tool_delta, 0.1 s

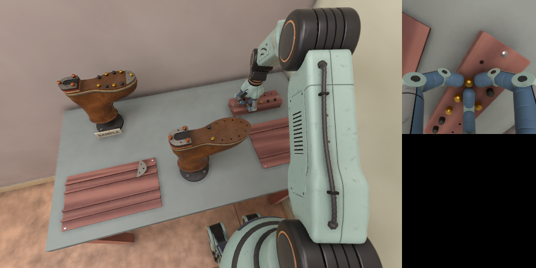R 214 709 568, -1 100 0, -24 0 97, 18, tips 0 -17 133, 15 9 133, -14 8 133. Base. Head -14 60. Camera 747, 0 86 50, 100 0 0

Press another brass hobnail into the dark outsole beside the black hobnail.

R500500502t500500500i500500500m500500500 B500500500
